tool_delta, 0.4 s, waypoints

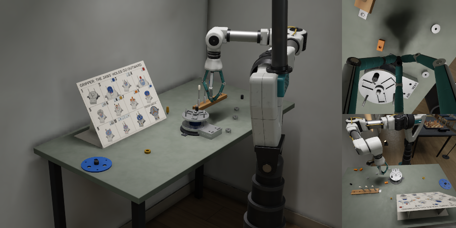R 200 924 2311, 0 100 0, 72 0 -69, 9, tips 0 -12 198, 9 5 199, -10 6 199. Base. Camera 1043, 0 40 92, 100 -1 0

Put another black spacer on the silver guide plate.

R348483467500500500491t500510497i489491495m511492495 B500500500
